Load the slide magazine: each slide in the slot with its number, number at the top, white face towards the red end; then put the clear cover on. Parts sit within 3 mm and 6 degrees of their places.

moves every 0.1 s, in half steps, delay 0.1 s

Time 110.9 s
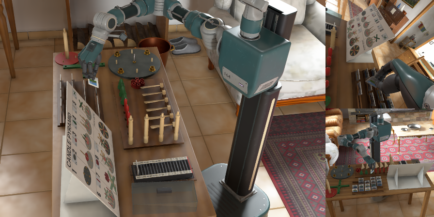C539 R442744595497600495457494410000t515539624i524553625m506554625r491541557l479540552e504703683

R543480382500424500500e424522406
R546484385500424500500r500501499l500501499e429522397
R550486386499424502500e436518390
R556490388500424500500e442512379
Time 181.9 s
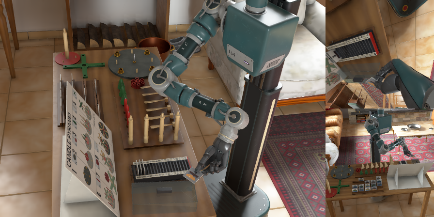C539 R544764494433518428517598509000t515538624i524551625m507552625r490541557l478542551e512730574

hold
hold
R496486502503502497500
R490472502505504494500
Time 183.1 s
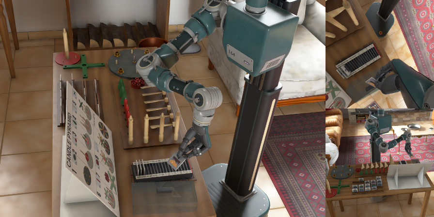C539 R528750499442569457563572531000t515538624i524551625m507552625r490543556l478542551e501718575

R444484514527522452500e462446515
R444488514526522449500e472458515
R443494515526522449500e482476516
R440500516524522449500e491492511
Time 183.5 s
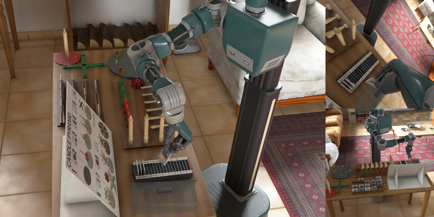C539 R517748503466592480587539530000t515538624i524551625m507552625r490543556l478542551e492706578

R439512517521522450500e494496508
R436520517520520451500e497492500
R443530518515516463500
R459538515509510476500
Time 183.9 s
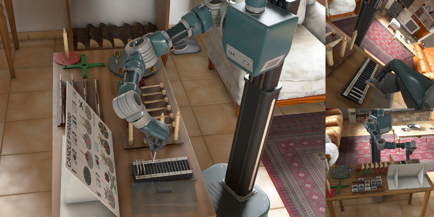C539 R504751507500600497598501519000t515538624i524551625m507552625r490543556l478542551e490704580

R478534511506504489500
R491524505
R499514502
hold
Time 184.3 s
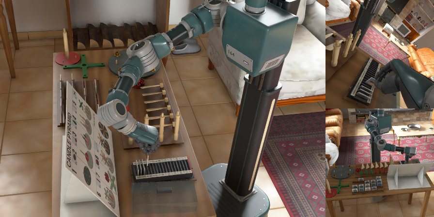C539 R500757509507600501598493516000t515538624i524551625m507552625r490543556l478542551e492706579

hold
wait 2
R503520500503500500500
R503540500507500498500
R506546499
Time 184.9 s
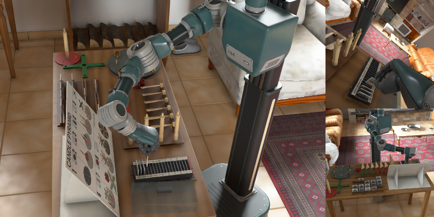C539 R500759509507600501598493516000t515538624i524551625m507552625r490543556l478542551e492707578

R504536498t502510497i499497499
R502530501
R503526503
R504520501
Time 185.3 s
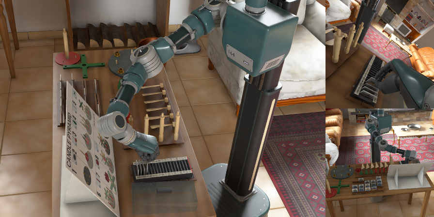C539 R500768509508600504598491516000t516538624i524552626m507552625r490543556l478542551e495710575

R504514498
R501508498
hold
hold
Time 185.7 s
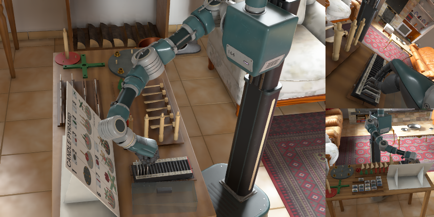C539 R500771508508600504598491516000t516538624i523552626m507552625r490543556l478542551e497711574

hold
R504500501500500500500t501504499i500498499m499498499
Rt500501500i500499500m500499500
Rt500499500i500501500m500501500
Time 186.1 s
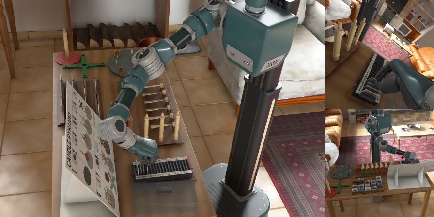C539 R500771509508600504598491516000t516538624i524552626m507552625r490543556l478542551e497711574

R502500501t500499500i500502500m500502500
R502498501t500498500i500503500m500503500
R502494501t500497500i500503500m500503500
R502480501500502500500t500490500i500511500m500509500r500499504l500498502
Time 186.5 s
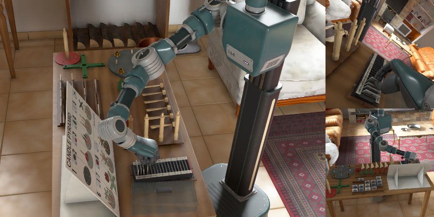C539 R500771509508600504598491516003t516537624i524554626m507555625r490543556l478542551e497711574

R499462504500504500500t500488500l501497503
R489440517500516500500t500494500i500507500m500506500r500498507l501498505e467480537
R476424532500530500500t499500500l500500504
R456420557500550500500r500501503l500500503
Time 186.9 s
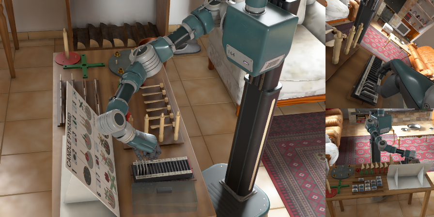C539 R499764510508600503599491512022t516527624i524564626m507563625r490541561l479539555e493709579

R441422578500568500500r500500502
R432434589499580502500t500501500r500500502l500500502
R430448590497582500500r500499502e473492659
R430462588498582499500l500500502e488484653
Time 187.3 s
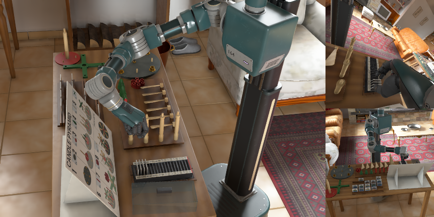C539 R487748524508600499594493467021t515529624i524565626m507564625r490541565l478539558e482707606

R429470589500582500500l501500501
R429476589502582501500
R430480590500580500500
R430486590499580502500
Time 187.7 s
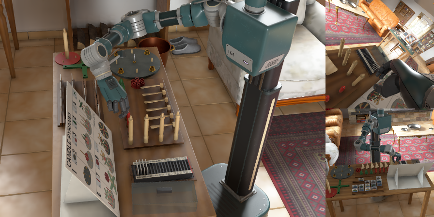C539 R471742543506600495560493420020t515529624i524565626m507564625r490541566l479539559e482703638

R429490589500582503500
R430494588502582501500
R430500588502580501500
R429504589500580503500
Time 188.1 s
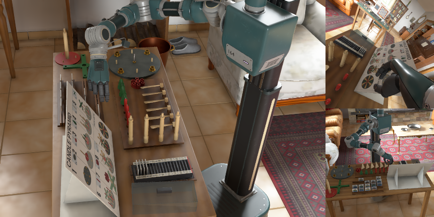C539 R456740561502600493505493400020t515529624i524565626m507564625r490541566l479539559e489697661

R429508589500582503500
R432514589500582500500
R432522589500582500500
R430532588502582501500
